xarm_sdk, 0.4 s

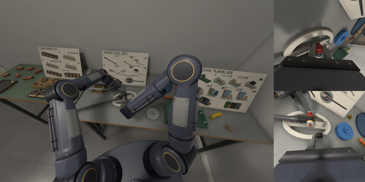R 442 -61 71, 70 -15 -70, 12 -94 32, 25. L 557 -17 51, -27 -57 -77, 7 -81 58, 24. Base. Camera 49 -18 649, 64 -15 -76, -23 -97 0
right.set_servo_cartesian([441.8, -60.5, 71.1, 155.2, -40.0, 23.7])
right.set_gripper_position(190)
left.set_servo_cartesian([556.9, -16.9, 51.3, 143.2, 14.8, -6.0])
left.set_gripper_position(184)
base.move(0.0, 0.0, 0.0)

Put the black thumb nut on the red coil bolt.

right.set_servo_cartesian([457.3, -28.3, 49.0, 159.0, -43.1, 19.2])
right.set_gripper_position(2)
left.set_servo_cartesian([556.9, -16.3, 51.2, 143.4, 14.7, -6.1])
left.set_gripper_position(0)
base.move(0.1, 0.0, 0.0)
